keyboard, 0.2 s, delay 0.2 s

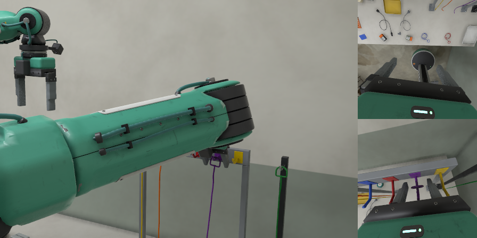R 116 322 1153, 28 77 58, 91 -2 -42, 52. L -371 153 1067, 0 100 0, 83 0 -56, 110. Camera 1574, 0 17 99, 100 -3 0

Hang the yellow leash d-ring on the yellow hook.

R> a3 r8 s6
